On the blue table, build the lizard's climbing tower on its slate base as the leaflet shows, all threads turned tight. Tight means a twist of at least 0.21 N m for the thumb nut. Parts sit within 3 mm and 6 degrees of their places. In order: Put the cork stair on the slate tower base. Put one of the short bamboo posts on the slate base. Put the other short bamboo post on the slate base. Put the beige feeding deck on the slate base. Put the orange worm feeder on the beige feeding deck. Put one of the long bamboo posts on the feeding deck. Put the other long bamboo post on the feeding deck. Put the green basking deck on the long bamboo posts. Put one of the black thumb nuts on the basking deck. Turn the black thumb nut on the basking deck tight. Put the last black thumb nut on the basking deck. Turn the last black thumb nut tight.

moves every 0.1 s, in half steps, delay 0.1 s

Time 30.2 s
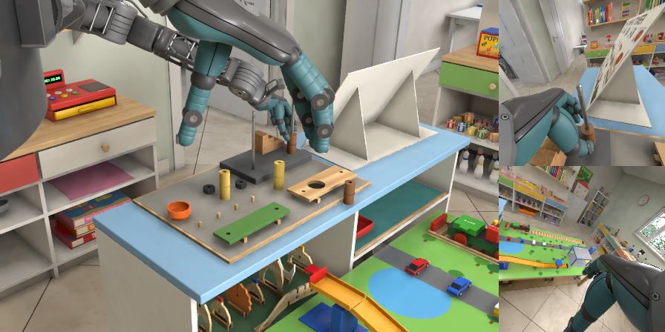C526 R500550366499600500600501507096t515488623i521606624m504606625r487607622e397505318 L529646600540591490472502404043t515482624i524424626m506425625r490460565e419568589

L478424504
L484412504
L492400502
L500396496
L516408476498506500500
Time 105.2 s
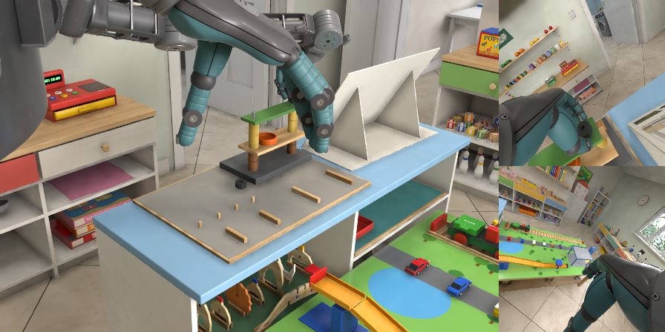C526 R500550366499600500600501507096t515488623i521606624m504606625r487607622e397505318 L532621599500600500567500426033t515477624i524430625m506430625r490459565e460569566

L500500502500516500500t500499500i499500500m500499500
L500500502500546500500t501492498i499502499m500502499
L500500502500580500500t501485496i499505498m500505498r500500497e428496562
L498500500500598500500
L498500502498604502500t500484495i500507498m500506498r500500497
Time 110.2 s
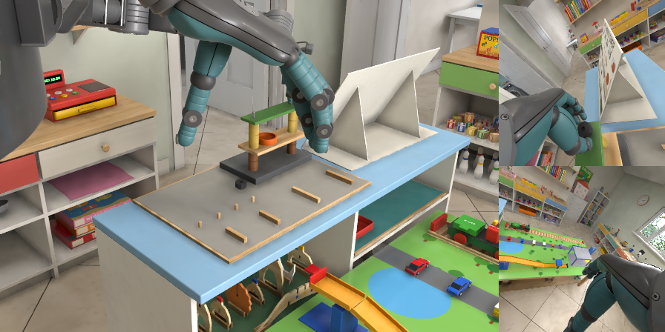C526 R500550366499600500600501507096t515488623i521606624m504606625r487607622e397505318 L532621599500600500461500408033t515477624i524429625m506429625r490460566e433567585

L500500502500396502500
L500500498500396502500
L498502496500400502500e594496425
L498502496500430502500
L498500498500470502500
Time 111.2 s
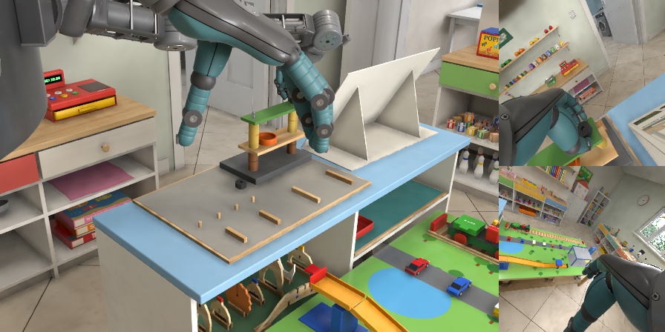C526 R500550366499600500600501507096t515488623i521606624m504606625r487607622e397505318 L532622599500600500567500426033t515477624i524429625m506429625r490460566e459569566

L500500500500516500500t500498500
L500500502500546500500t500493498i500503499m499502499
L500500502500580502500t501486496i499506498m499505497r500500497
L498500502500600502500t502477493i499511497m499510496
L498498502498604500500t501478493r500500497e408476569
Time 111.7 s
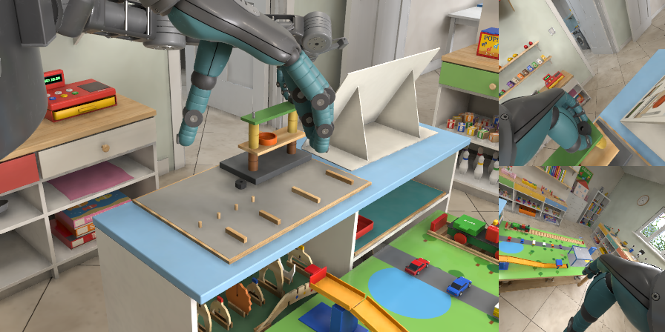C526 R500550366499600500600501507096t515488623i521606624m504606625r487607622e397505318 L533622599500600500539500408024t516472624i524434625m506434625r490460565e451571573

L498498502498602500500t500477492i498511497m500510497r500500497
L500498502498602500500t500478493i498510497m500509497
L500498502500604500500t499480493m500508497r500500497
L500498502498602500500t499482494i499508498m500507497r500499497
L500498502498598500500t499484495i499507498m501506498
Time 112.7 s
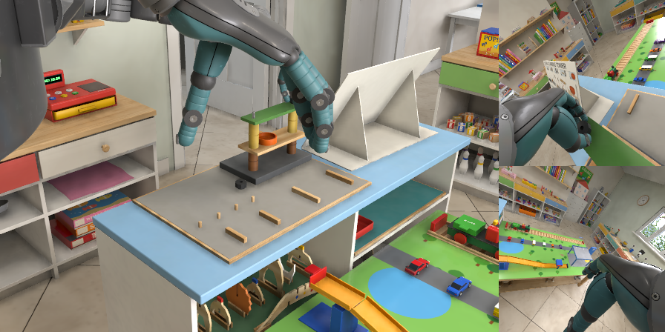C526 R500550366499600500600501507096t515488623i521606624m504606625r487607622e397505318 L532622599499600500403499477022t516471624i524434625m506434625r490458556e419558591

L502498504498570500500t499486496i499507498
L502498502498572500500
L500500502500578500500
L502500502500588502500e578522470
L502500502498584502500
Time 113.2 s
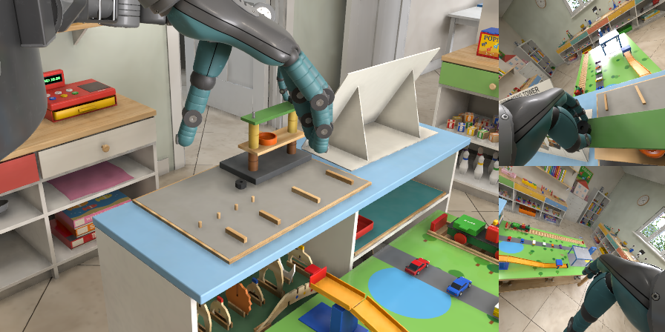C526 R500550366499600500600501507096t515488623i521606624m504606625r487607622e397505318 L532622599500600500406500535022t516471624i524435625m506434625r490457556e426563588

L502498502498576502500
L500500502500568500500
L500498500500550500500
L500498500500524502500
hold
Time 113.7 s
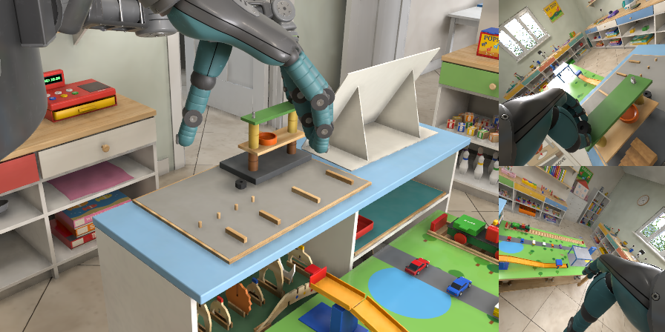C526 R500550366499600500600501507096t515488623i521606624m504606625r487607622e397505318 L532622599501600500452500588022t516471624i524435625m506434625r490457556e448564577

Lt499488497
Lt499491498i498505499m500504499
L502498500500498500500t500496499i499502500m500502500
L502500500500494500500t500500499i501500500m500499500
L500500500500492500500t500502500i501498500m500498500
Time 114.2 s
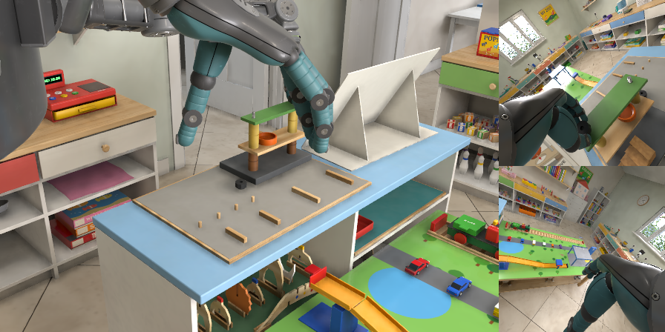C526 R500550366499600500600501507096t515488623i521606624m504606625r487607622e397505318 L532622599500600500454500589023t515472624i524434625m506434625r490457556e450564576

L500500500500490500500t500503500i500496500m500496500
L500500500500472500500
L502500502502446500500i500499500m500499500
L498500502500428500500
L500500498500420498500t500502500i500499500m500499500r500501504
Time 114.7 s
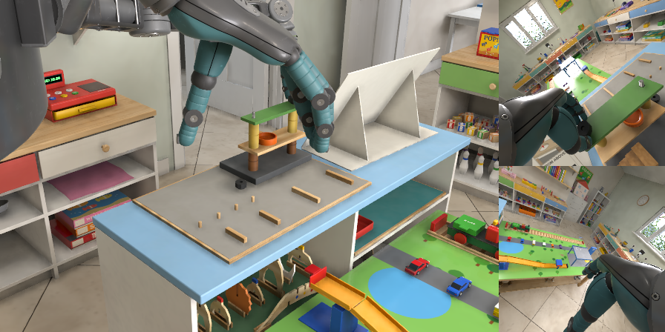C526 R500550366499600500600501507096t515488623i521606624m504606625r487607622e397505318 L533622599499600501435499576030t515475624i524430625m506430625r490457556e440566582

L500498498500416498500m500499500r500502506
L500498498500418496500i499498500r500503507e436464528
L500500500500424496500t500501500r500501505
L500500498500428498500r500500504
L500500498498430498500t500501500
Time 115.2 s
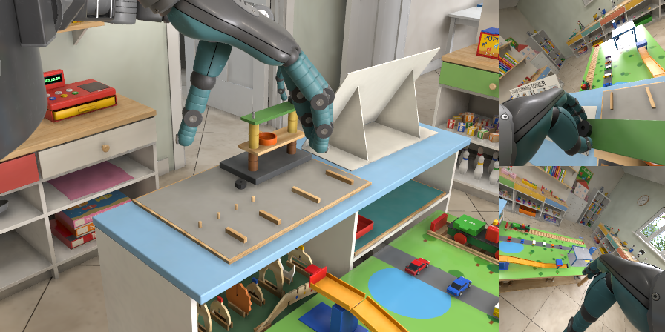C526 R500550366499600500600501507096t515488623i521606624m504606625r487607622e397505318 L532622599499600501401499514033t515477624i524429625m506429625r490460563e421559590

L502498498498430498500r500500502
L500500500500428500500
L502500498500420500500
L502500500500408498500
L502498502502402498500
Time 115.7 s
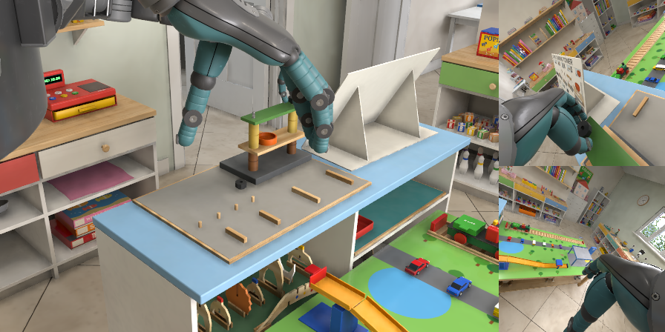C526 R500550366499600500600501507096t515488623i521606624m504606625r487607622e397505318 L532622599499600500413499451034t515478624i524429625m506429625r490460566e421559590

L500500500502398500500
L500500500500396500500
L500500500500396500500
L500500500500396502500
L500502498500396502500e596516439
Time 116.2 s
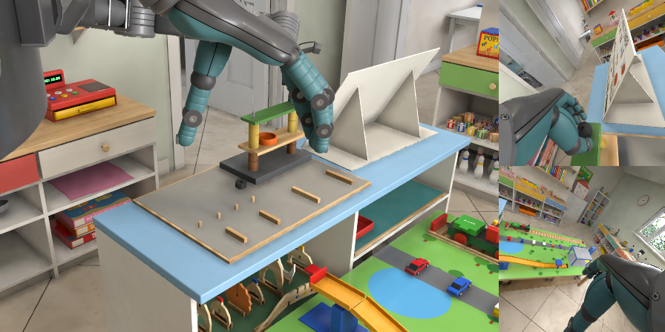C526 R500550366499600500600501507096t515488623i521606624m504606625r487607622e397505318 L532622599501600500486500401034t515478624i524429625m506429625r490460566e436568583

L500502498500396502500
L500500500500398502500
L498502496500426502500
hold
L496502498500492502500
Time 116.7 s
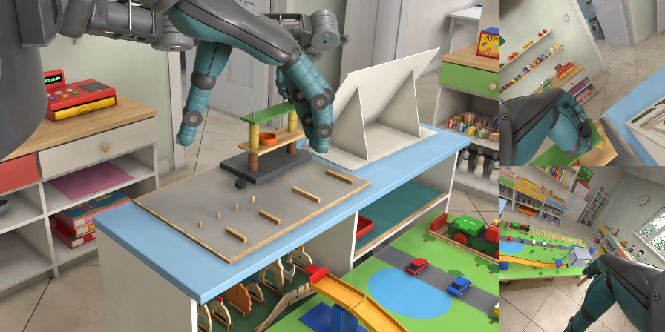C526 R500550366499600500600501507096t515488623i521606624m504606625r487607622e397505318 L533622599501600500566499425034t515478624i524429625m506429625r490460566e459570566

L498500500
hold
Lt500498500i500501500m500502500
L500500500500504500500t500496500i500504500m500504500
L502500500500508500500m500504500
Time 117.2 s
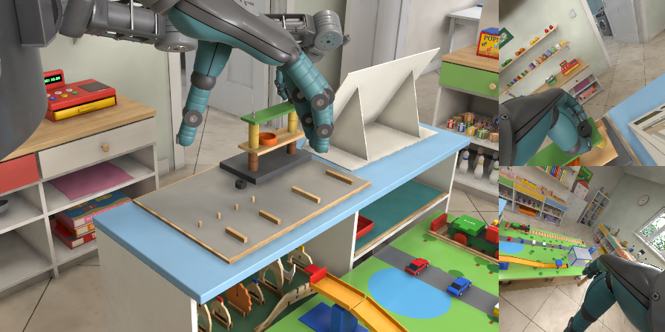C526 R500550366499600500600501507096t515488623i521606624m504606625r487607622e397505318 L532622599500600500568500427033t515477624i524429625m506429625r490460566e460570565

L502500500500510500500t500496500i500504500m500504500
L500500500500510500500t500497500i500504500m500503500
L500500502500536500500t500493499m500503499
L502500502500572500500t501484495i499507498m500507497r500500497
L500500502500596500500t502480493i498509497m500509496
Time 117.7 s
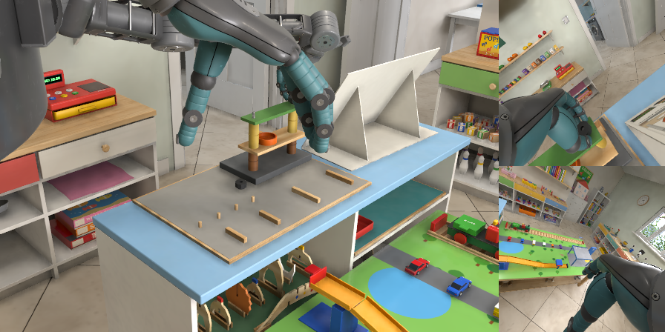C526 R500550366499600500600501507096t515488623i521606624m504606625r487607622e397505318 L533622599500600500562500421025t515474624i524434625m506434625r490460566e456571568

L500500502500602500500r500500497e408482569
L500498502500604500500t502478493i499510497m499511496r500500497
L500498502498604500500t502477493
L502498502498602500500m500510497r500500497
L502498502498602500500t501479493m500508497r500499497
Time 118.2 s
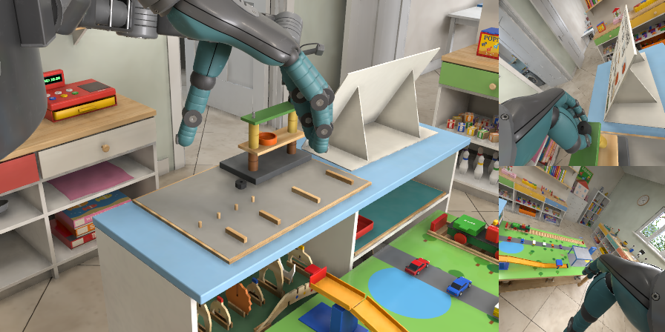C526 R500550366499600500600501508096t515488623i521606624m504606625r487607622e397505318 L532622599499600500471500404021t516472624i524435625m506436624r490460561e434567584

L502498502498600500500t501481495i499508498m500507498
L502498500498594500500t500484496i499507499m500506498r500499497
L502498502498586498500t500486496i499506498
L502500502498580498500t500488496i499505498m500505498r500499498
L502500502498574498500t500490497i499504499m500504499
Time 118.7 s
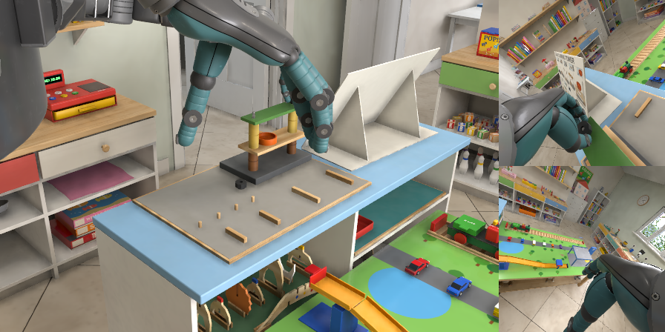C526 R500550366499600500600501507096t515488623i521606624m504606625r487607622e397505318 L532622599499600500412499453022t516472624i524435625m506436625r490458557e420559590

L502498502500570500500m500503499r500499499
L502498502500570500500t500486497i499505499m500505499
L502500500500570500500t499484496i499507498m500506498
L502500500498576500500e546518484
L502500502498586502500t498486496
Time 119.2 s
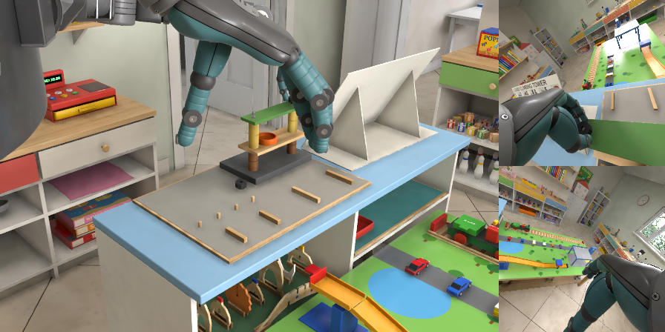C526 R500550366499600500600501507096t515488623i521606624m504606625r487607622e397505318 L532622599500600501403499524022t516472624i523435625m506436625r490457556e423561589

L502500502500586502500t498488497i499505499m500505499
L502500500500578500500t498489497m500504499
L502500500500568502500
L500500500500558502500t497491498i500505499m500503499
L500500498500534502500
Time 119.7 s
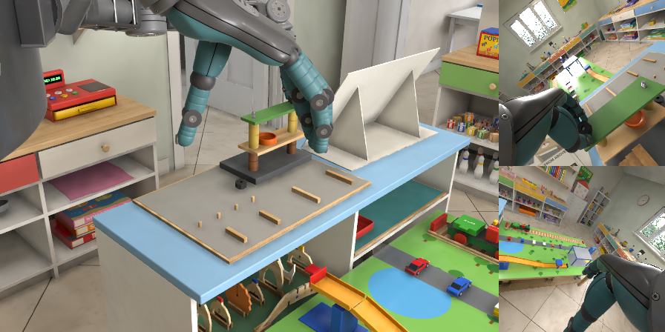C526 R500550366499600500600501507096t515488623i521606624m504606625r487607622e397505318 L533622599501600500442500581022t516472624i523434625m506436625r490457556e443565580

Lt497492498i500504499
hold
Lt498493498i499503499m500502499
Lt499495499i499502499
L500500500500496500500t500499500i500501500m500501500
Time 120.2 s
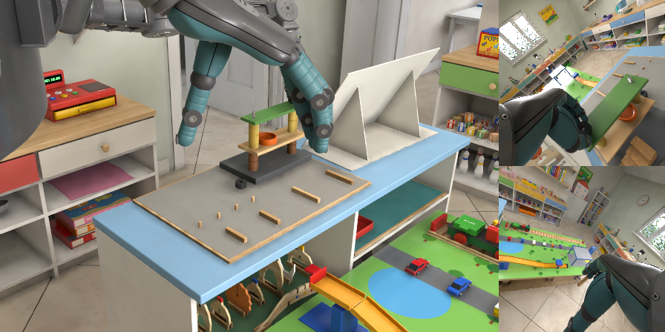C526 R500550366499600500600501507096t515488623i521606624m504606625r487607622e397505318 L533622599500600500454500589023t515473624i524435625m506436625r490457556e450564576

L502500500500492500500t500501500i500498500m500499500
L500500500500490500500t500503500i500496500m500496500
L500502500500482500500t500505500i500494500m500493500r500500501
L500502502500458500500i500496500m500494500r500501505
L500500502500434500500t500502500m500497500r500503506
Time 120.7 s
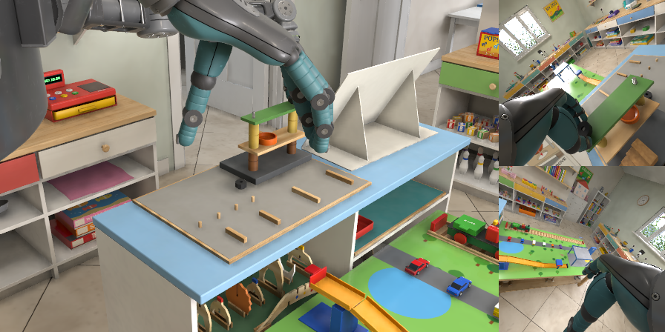C526 R500550366499600500600501507096t515488623i521606624m504606625r487607622e397506318 L533622599500600500447500585030t515476625i524431625m506432625r490457556e446565578

L498498500500422500500r500503507
L500498498500416498500r500501505e410474541
L500500498500416498500r500500504
L500500500500422498500
L500500500500428498500
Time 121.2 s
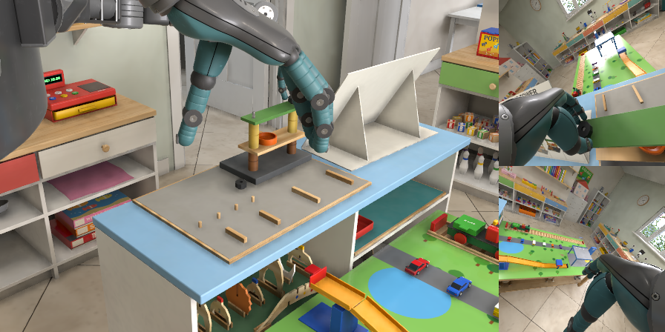C526 R500550366499600500600501507096t515488623i521606624m504606625r487607622e397505318 L533622599499600500405499532035t515478625i524429625m506429625r490460564e425562589

L500498500500430498500
L500500498500430498500
L502500498500428498500
L502500500500424498500
L502498500500414498500
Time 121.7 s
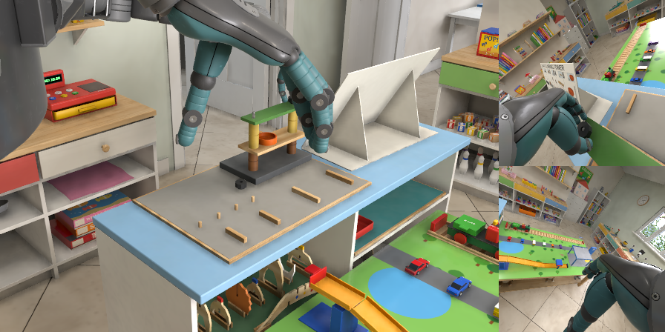C526 R500550366499600500600501507096t515488623i521606624m504606625r487607622e397505318 L533622599499600500403500475035t515478625i524429625m506429625r490460566e420559591

L500498500500404500500
L502500500500398500500
L502500500502396500500
L500500500502396500500
L500500500502396500500e588528449
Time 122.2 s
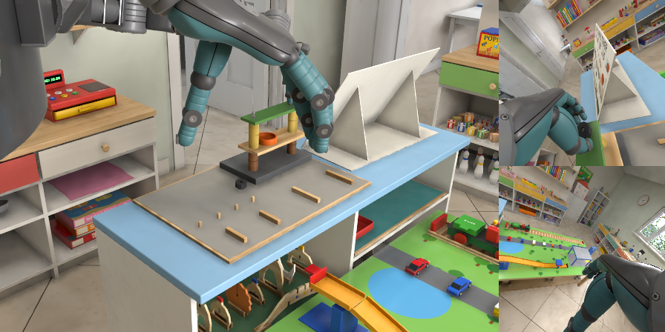C526 R500550366499600500600501507096t515488623i521606624m504606625r487607622e397505318 L533622599500600499453500412035t515478625i524429625m506429625r490460566e431566586

L500502500500396502500
L500500498500398502500
L500500496500398502500
L498502496500412502500
L498502496500450502500
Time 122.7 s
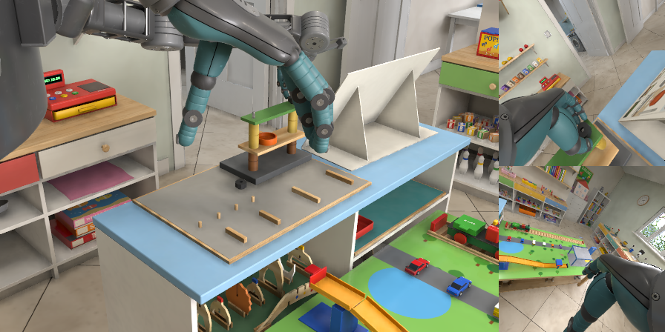C526 R500550366499600500600501507096t515488623i521606624m504606625r487607622e397505318 L533622599501600500550500414035t515478625i524429625m506429625r490460566e454571570

hold
hold
hold
hold
L500500500500504500500t500496500i500503500m500503500
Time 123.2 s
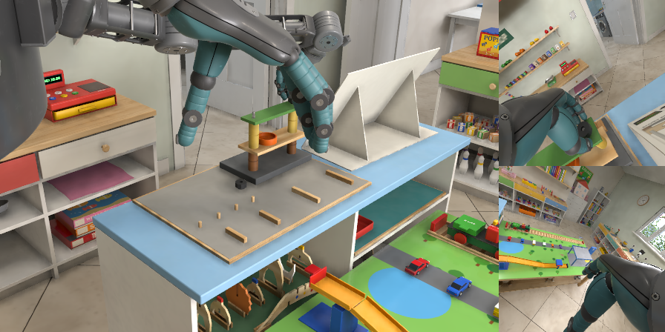C526 R500550366499600500600501507096t515488623i521606624m504606625r487607622e397505318 L532622599500600501568501427035t515478625i524429625m506429625r490460566e460571565

L500500500500508500500t500494500i500504500m500505500
L500500500500508500500i500504500
L500500500498516500500t500496500i500504500m500504500
L500502502498546500500t500493498i499502499m500502499
L500502502500580500500t501485495i499506498m500506497r500500497e426500564
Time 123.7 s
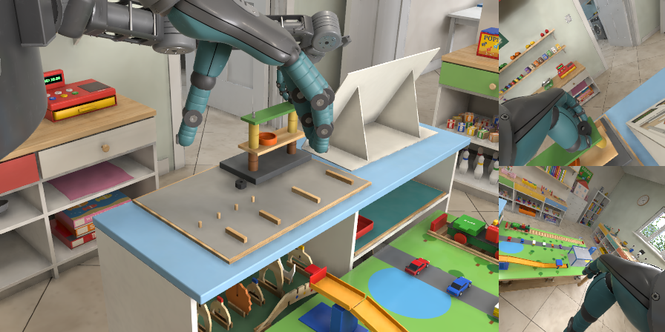C526 R500550366499600500600501507096t515488623i521606624m504606625r487607622e397505318 L533622599500600500562500422025t515473625i524433625m506433625r490460566e458571566

L500500500500598500500t502480493i499508497m500508496
L498500502500604500500
L500498502498604500500t501479493i499508498m500509497r500500497
L500498502498604500500t501478493i499508498
L500498502500602500500r500500497
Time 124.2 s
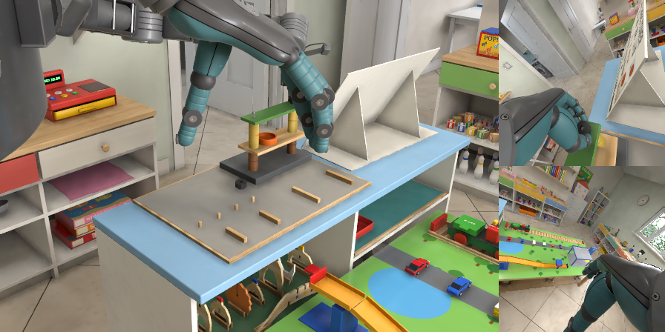C526 R500550366499600500600501508096t515488623i521606624m504606625r487607622e397506318 L533622599500600500484500401022t516471624i524435624m506434624r490460562e437569582

L500498502500602500500r500499497e430456534
L500498504498598500500t500480493i499507498
L502498504498592500500t500483494i499506498m500507497r500499498
L502498504498584498500t500484495i499506499r500499498
L502498504498576498500i499505499
